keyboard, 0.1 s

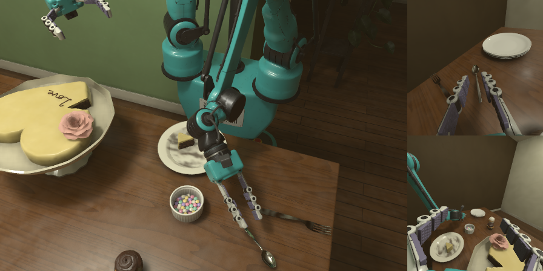R -284 421 721, 61 7 -79, -79 11 -60, 116. L 109 732 374, 44 50 -75, -86 0 -51, 31. Camera 806, 0 76 65, 100 0 0

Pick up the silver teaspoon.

L> f2 s1
